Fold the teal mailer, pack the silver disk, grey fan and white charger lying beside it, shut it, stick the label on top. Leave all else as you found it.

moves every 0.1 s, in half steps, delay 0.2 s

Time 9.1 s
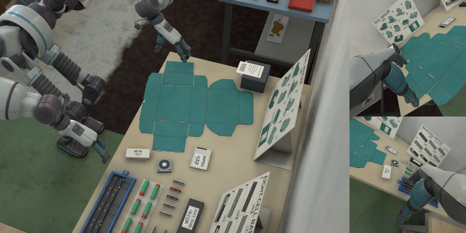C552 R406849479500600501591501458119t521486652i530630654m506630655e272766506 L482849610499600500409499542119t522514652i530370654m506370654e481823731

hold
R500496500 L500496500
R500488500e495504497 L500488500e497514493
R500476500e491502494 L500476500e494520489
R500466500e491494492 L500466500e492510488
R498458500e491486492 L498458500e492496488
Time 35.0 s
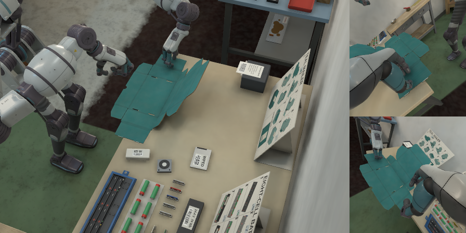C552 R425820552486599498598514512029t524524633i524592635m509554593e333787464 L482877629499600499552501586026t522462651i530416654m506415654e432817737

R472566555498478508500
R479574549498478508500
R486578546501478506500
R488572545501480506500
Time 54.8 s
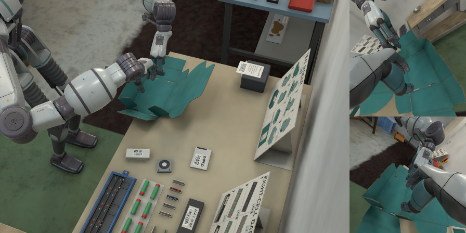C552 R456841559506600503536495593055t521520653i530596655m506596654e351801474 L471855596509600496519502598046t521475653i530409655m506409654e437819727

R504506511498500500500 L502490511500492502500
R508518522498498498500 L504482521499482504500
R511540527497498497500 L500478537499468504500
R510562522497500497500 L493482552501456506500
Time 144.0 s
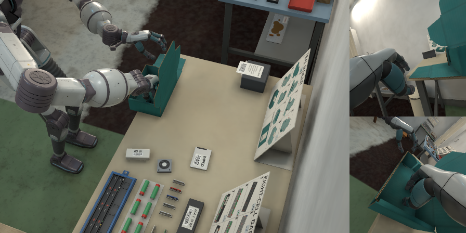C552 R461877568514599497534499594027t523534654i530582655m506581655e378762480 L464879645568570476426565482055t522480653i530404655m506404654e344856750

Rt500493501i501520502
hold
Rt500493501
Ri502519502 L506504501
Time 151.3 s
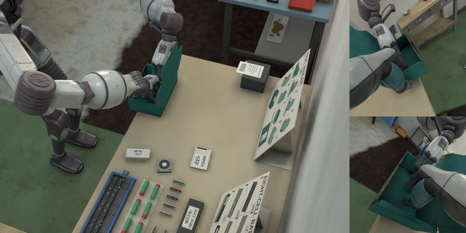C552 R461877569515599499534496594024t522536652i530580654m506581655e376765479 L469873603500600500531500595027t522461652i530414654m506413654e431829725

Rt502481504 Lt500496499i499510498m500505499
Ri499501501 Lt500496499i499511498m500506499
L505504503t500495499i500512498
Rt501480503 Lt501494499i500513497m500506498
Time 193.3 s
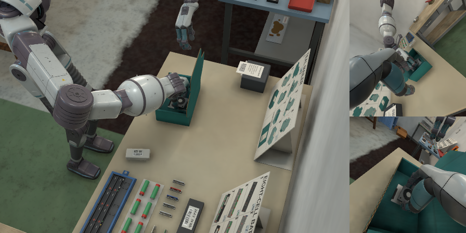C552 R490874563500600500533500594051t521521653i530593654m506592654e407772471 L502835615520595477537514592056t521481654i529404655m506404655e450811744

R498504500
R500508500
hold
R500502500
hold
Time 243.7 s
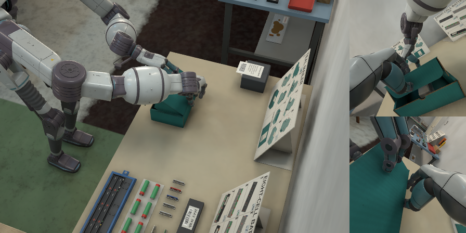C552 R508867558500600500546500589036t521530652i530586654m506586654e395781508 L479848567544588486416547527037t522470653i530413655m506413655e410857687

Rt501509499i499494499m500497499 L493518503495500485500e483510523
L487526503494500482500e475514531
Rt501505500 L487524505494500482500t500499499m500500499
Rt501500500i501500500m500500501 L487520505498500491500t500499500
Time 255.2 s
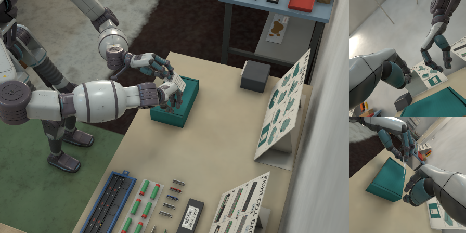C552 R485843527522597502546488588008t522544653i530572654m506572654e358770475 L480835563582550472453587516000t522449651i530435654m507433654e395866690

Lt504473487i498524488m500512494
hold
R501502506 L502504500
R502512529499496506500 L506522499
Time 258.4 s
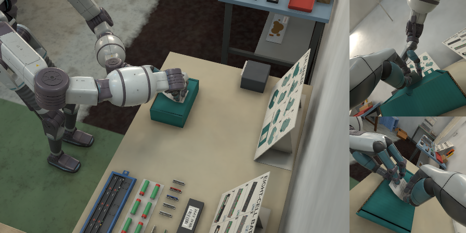C552 R491859556500600500532500595008t522544653i530571655m506572654e384776494 L476855564582550472452586516000t522450652i531434655m505434654e387869694

Ri500505501 Lt500500499i500499500m500499500
Lt500504500i500495500m500495500
Lt500510501i500490500m500490500
Lt500516501i499487500m500488500
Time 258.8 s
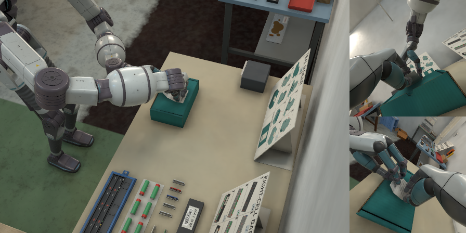C552 R491859556500600500532500595008t522544653i530572654m506572654e384776494 L476855564582550472452587516000t522453652i531433655m506432654e387869694

Lt500516501
Lt500512500
Ri499502501
Lt499503500
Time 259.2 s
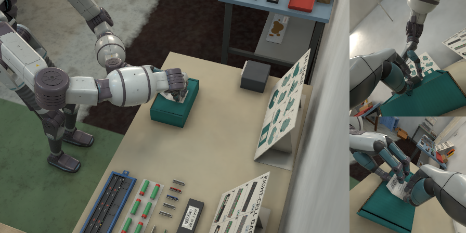C552 R490859556500600500532500595009t522544653i530574655m506572654e384776494 L476855564582550472453587516029t522470653i530420655m505420654e387869694

Lt499502501
Ri500502501 Lt499501501
Ri500501501 Lt499500501
L483498513503502505500t499500501
L450492534505506513500t499499500e486500548
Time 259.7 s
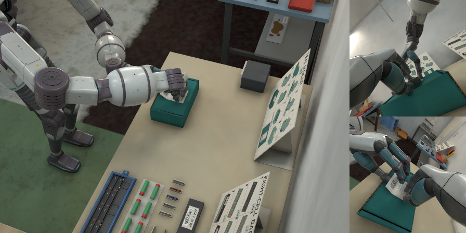C552 R490859556500600500531500595009t521544653i529574655m506572654e384776494 L476855564582550472453587516031t522471653i530419655m505419654e387869694

Rt499500500 L434482560508508518500t499499500e488494575
Ri500501500 L440470579510510521500t499497499e497482591
R507508497 L473460590510510522500t499496499e518466598
R518510494 L509460594510510522500t499497499e542448601
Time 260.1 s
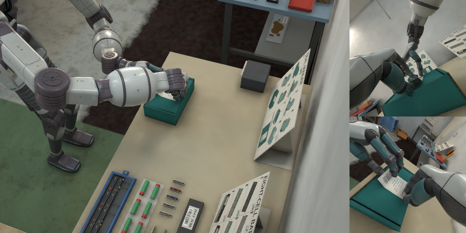C552 R490859557500600501531500595008t522544653i530573655m506572654e384776494 L468854571577557471446582521032t522472654i530419655m505419654e385869703

R511510496e505496505 L535462593511510523500t500498500e556432600
R485510503i501500500e490490488 L546462594511508523500e561420599
R463508509 L544458591510508522500e559410598
R450508512 L540458590510510522500t500499500e554402600
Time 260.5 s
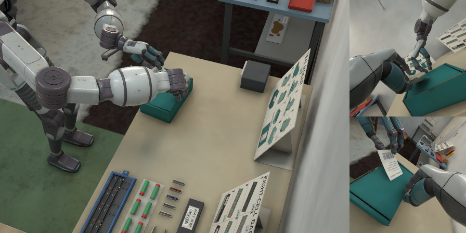C552 R492859557500600501531500595007t521544653i530572655m506572654e385776495 L467846591565571471436571531028t521468653i530419655m505419654e392859724

R448508513i500503501 L532466570508508518500e539418578
R452508516t501500500 L517484536e519458537
R454508515 Lt501500500
R452508514i500504501
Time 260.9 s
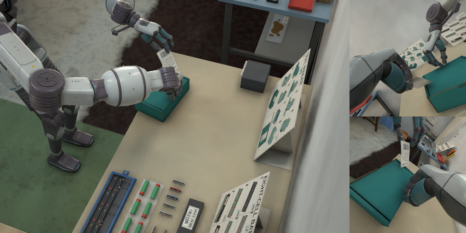C552 R484859559500600500532500595007t520544653i530571654m506572654e380774490 L475839609551581472429558539027t521466653i530419655m505419654e402840744

R458492505
R474462497e479472481
R486440479i500501500e477464481
R488438463i500498500e470468477
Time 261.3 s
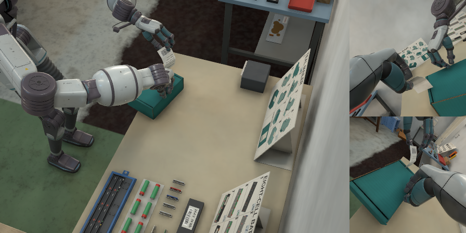C552 R474859561500600500532500595009t521544653i530573655m506572654e374772485 L475839610550582472428557540027t522466653i530419655m505419654e403839745

R480452449e463478474
R478460440e461482473 Lt500501500
R482470451 Lt499501500
R490488478
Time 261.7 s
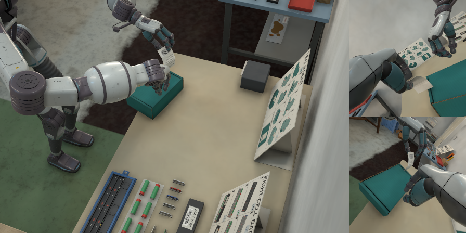C552 R471847554500600500531500595008t521544653i530573655m506572654e368766480 L475839610550582472428557540027t522466653i530419655m505419654e403838745

hold
hold
hold
hold
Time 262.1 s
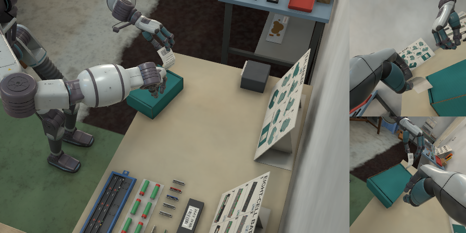C552 R468843548500600500531500595008t521544653i530572655m506572654e364764478 L475838610551582473428558540027t521467653i530419655m505419654e403838745

hold
R498502498 L498502498
R500502498
hold
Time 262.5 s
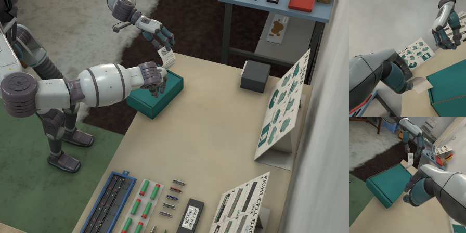C552 R469843548500600500531500595008t521544653i530572655m506572654e364764478 L475838610551582473428558540027t521467653i530419655m505419654e403838745

hold
hold
R481504521498504498500t500497500i500503499m500503500 L502482511
R463508541497506495500t500493500i500506499m500507500 L506464522t501500500
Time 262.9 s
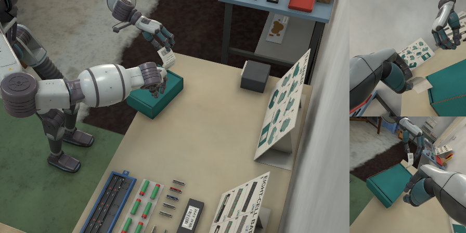C552 R469843548500600500531500595008t521544653i530572655m506572654e364764478 L475839610551582473428558540027t521467653i530419655m505419654e403839744

R455508550495506493500t500490500i500510500m500510500e478484487 L508456528
R455508550496504491500t500489500i500511500m500511500e482480490 L506458528
R457508550495504493500t500489500i500511500m500511500 L509458526t500499500
R457510550497506493500t500489500i500511500m500510500 L510462522
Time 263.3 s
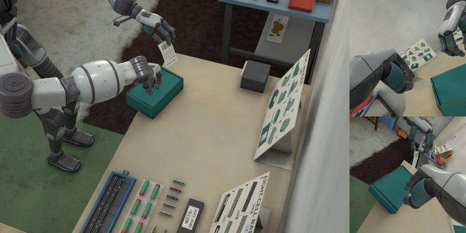C552 R462844556504600497535502594024t521536653i530580654m506581654e361763476 L477832614551582473428558540027t522467653i530419655m505419654e404835748

R459510549497506493500t500489500i500511500m500510500 L505478513
R457510548497506493500t500489500i500511500m500511500e495482497 L501490504
R457510550497504493500t500489500i500510500m500511500e500480500
R457508550495504493500i500507500
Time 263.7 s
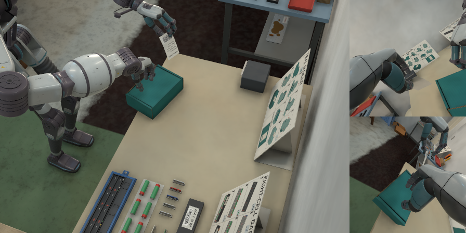C552 R453846566509599494539503592052t521522653i530594654m506594654e358759474 L478825618550582472428557540027t522466653i530419655m505419654e406829752

R457510550495506493500
R459510549497506493500 Lt499501500
R461520547497504495500
R468526546497504495500
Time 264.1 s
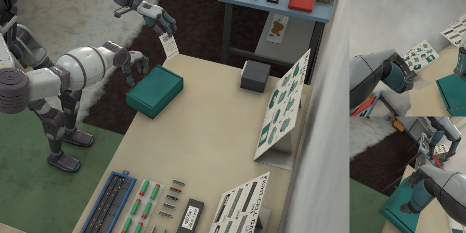C552 R444848577514599490543503590069t521513653i530603654m506603654e359756475 L478825618550582473428557540026t522466653i530419655m505419654e406829752

R477540540497504495500e520532510
R489552532
R500560520
R506562511
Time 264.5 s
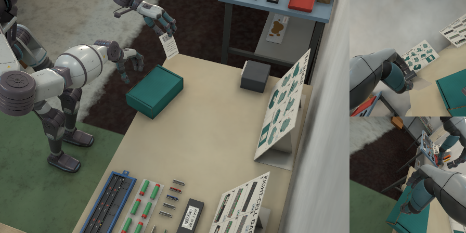C552 R438855586517598487546504589069t521513653i530603654m506603654e362761477 L478825618551582473428557540027t521467653i530419655m505419654e406829752

R505562503
R507558497
R512536490e505512505 L500500500
R519512486500498500500e507490504
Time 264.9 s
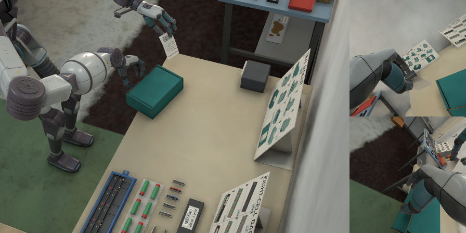C552 R439868588516598487546504589069t521513653i530603654m506603654e366770479 L478825618550582473428557540027t521467653i530419655m505419654e406829752

R527500477500494500500e508474502
R531502468500488500500
R539498461500486500500
R539500461500486500500
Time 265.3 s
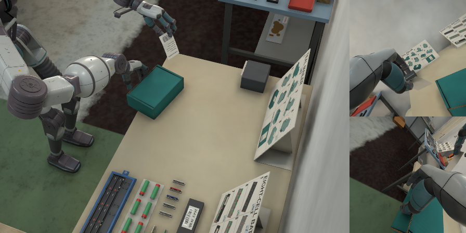C552 R443872584517598488543504590069t522513653i530603654m506603654e367770480 L478825618550582473428557540027t521467653i530419655m505419654e406829752

R538500463500486500500
R540500464500486500500 Lt501500500
R542498464500486500500t499499499
R540500466500486500500e503512503
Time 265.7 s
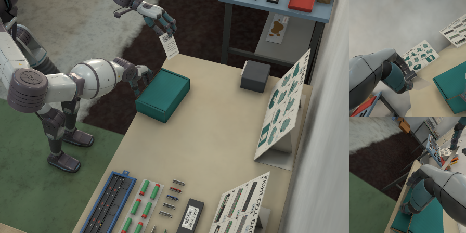C552 R451872576518598490533504594069t522513653i530603654m506603654e369763481 L478825618551582473428557540027t521467653i530419655m505419654e406829752

R540500466500486500500t499499500m500500501e502518502
R539498469500488500500
R522500482
R508502493500498500500t499500500m499500500
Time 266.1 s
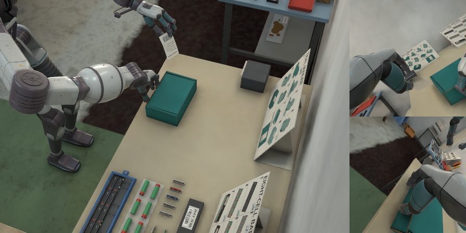C552 R460871569519598492523503597070t522512653i530603654m506603655e370765482 L478825618551582473428558540027t522467653i530419655m505419654e406829752

hold
R500500500 Lt499500500
Rm500500499
hold
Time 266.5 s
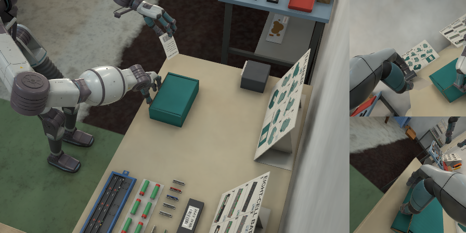C552 R462871568519598493521503598071t521512653i530603654m505603655e370767482 L478825618551582473428557540027t522467653i530419655m505419654e406829752

R502500500t500501500 L502500500
R504500501 Lt500499500
hold
hold
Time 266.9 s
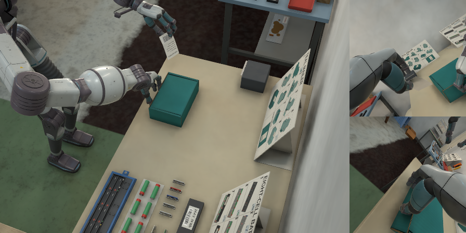C552 R462871568519598492521503598070t521512653i530603654m506603654e370767482 L478825618551582473428557540027t521467653i530419655m505419654e406829752

hold
hold
R488466499501502504500t500504500i500496500m500497500 Lt500501500
R480430500503506507500t500507500i500493500m500493500e483458486
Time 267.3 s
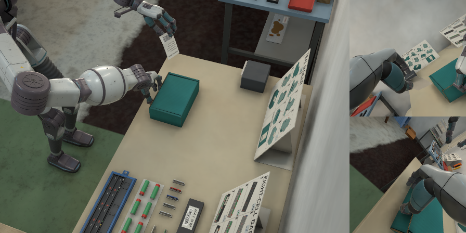C552 R462871568519598492521503598070t521513653i530603654m506603654e370767482 L478825618551582473428557540026t521466653i530419655m505419654e406829752

R488412487505508507500t500510500i500490500m500490500e475450482 L500498502
R500420473504508509500t500511500i500489500m500489500
R518436453504508509500t500510500i500489500m500490500
R533454433504508509500t500509500i500489500m500490500 L502502492
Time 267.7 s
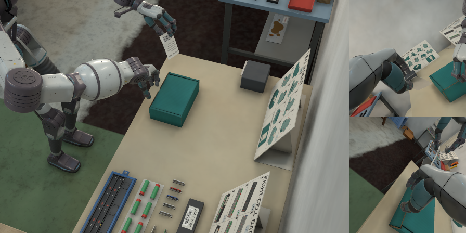C552 R460857566515599494525502597053t522521653i530594654m506595654e367760479 L478825618551582472428558540027t521467653i530419655m505419654e406829752

R541468423506508511500t500509500i500489500m500489500e491504494 L507506467499492494500
R545476424504506509500t500510500i500489500m500489500e502504500 L511508439499486487500e514564413
R551484425504506509500t500510500i500495500m500495500e511508506 L512512425499484485500e515572393
R557486426504508509500t500503500i500496500m500496500e520508512 L510508422499482485500e510568388
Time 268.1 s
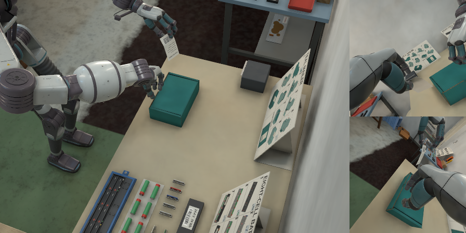C552 R466848552508600497531501595028t522533653i530580655m506581654e363759477 L479826614554580474429560537027t521467653i530419655m505419654e407832748

R560494431502508509500t500503500m500497500e531514519 L510512424499482485500e504564386
R560496441503508507500t500506498i500495499m500498499e536512524 L510508424499482484500e501556390
R538500465t501519494i499488496m500494498 L508514424499482484500t501500500e496550393
R515500489t500501500i500501500m500499500 L504514423499484484500e493544396
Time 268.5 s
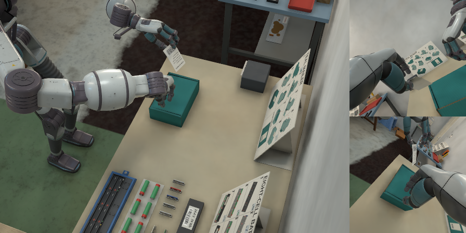C552 R478845537501600500535500594015t522539653i530575655m506575654e367761480 L482827598565574481431567527027t521467653i530419655m505419654e409846725

R500500498498500500500t500504499i500498499m500499500 L500516424499484484500e489538399
Rt499491503i501506502m500502501 L498520424497484485500e488532401
Rt499495502 L495524425499486487500e487524409
Rm500501501 L495528425500490490500t500499500e487518417
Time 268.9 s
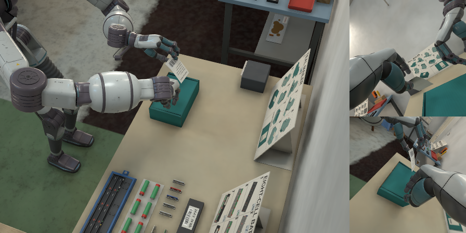C552 R481845534500600500537500593004t522547651i530570653m506573653e370763482 L483830582574566489436575519027t522467653i530419655m505419654e408856703

L495528429499494494500e489512426
L491530435t499499500e493508439
L494520460t499500500
hold
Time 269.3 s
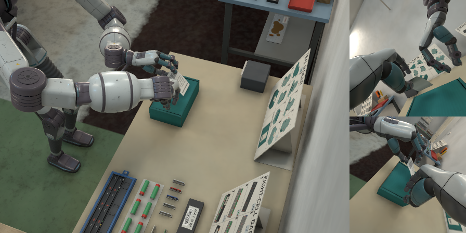C552 R481846534500600500537500593012t521542653i530574654m506574654e370762482 L482836567579561494440579514027t522466653i530419655m505419654e405860684

R500500502
L500500502
L500500500500500500500
Lt500501500
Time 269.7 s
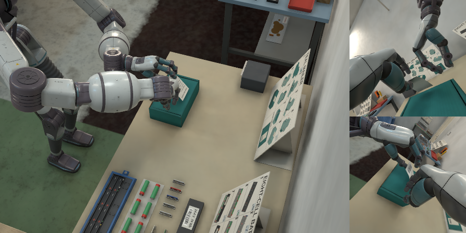C552 R481845534500600500537500593012t521542653i530574654m506574655e370762482 L482837563579561493440579514026t521466653i530419655m505419654e405860680

hold
hold
hold
hold
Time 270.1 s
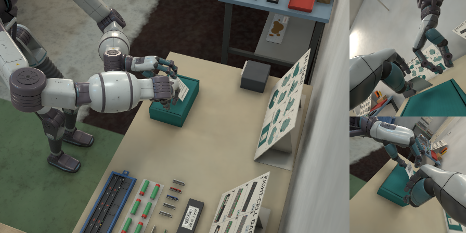C552 R481846534500600500537500593012t521542653i530574654m506574655e370762482 L482837563579561494440579514027t521467653i530419655m505419654e405860680

L500508502
L500518502
L500522502
R502500502 L497520503
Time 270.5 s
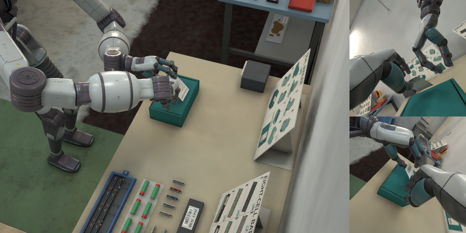C552 R481846534500600500537500593012t521542653i530574654m506574655e370762482 L482839563579561493440579514027t521467653i530419655m505419654e404860680

R510506512 L495520503
R517512526 L495520503
R520516533 L495518503
R520514531 L493518505
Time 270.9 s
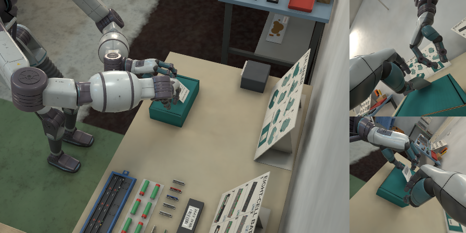C552 R482846536500600500537500593012t521542653i530574654m506574655e371763482 L481843564579561493440579514027t521467653i530419655m505419654e402862681

R518512532 L491520504e496502509
R517510534 L491520502
R515510534e524498520 L493518503t500499500
R515512536 L493520503
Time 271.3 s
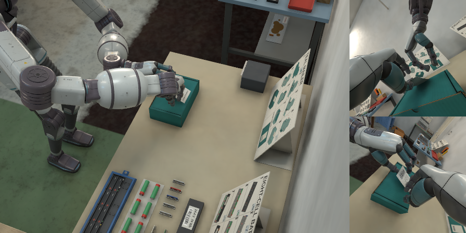C552 R486849543500600500537500593012t521542653i530574654m506574655e376765486 L479847565579561493440579514027t521467653i530419655m505419654e401863683

R515510536 L495520503
R512514537 L495520503
R513512535 L498512502
R511510533
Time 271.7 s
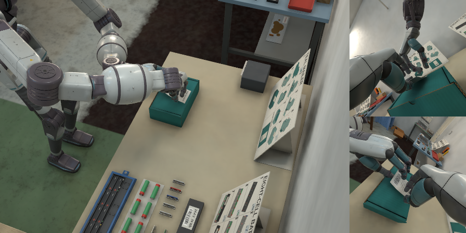C552 R490852551500600500537500593012t521542653i530574654m506574655e381766490 L478851565579561493440579514027t521466653i530419655m505419654e399863684

R508506522 Lt500501500
hold
hold
hold
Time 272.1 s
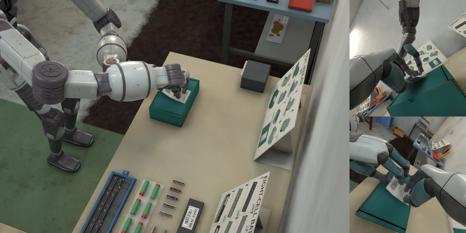C552 R492854557500600500537500593012t521542653i530574654m506574655e385767494 L478852566579561493440579514027t521467653i530419655m505419654e398864685

hold
hold
R502508502 Lt501500500
R503516505e507502506
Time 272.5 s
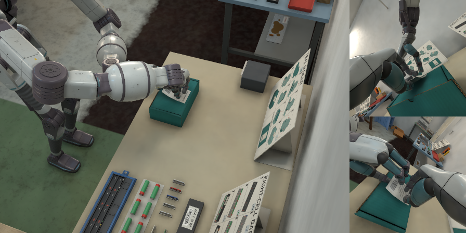C552 R492854556500600500537500593012t521542653i530574654m506574655e385767494 L478852565579561493440579514027t521467653i530419655m505419654e398864685

R505522507
R505520507
R503516505 L500498500
R502514502 Lt500499500
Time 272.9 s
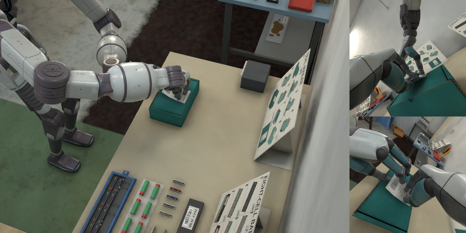C552 R492857558500600500537500593012t521542653i530574654m506574655e386768495 L478852565579561494440579514027t522467653i530419655m505419654e398864685

R500514500
R498514500 Lt499499500
Ri499501501
R498514498t501500500
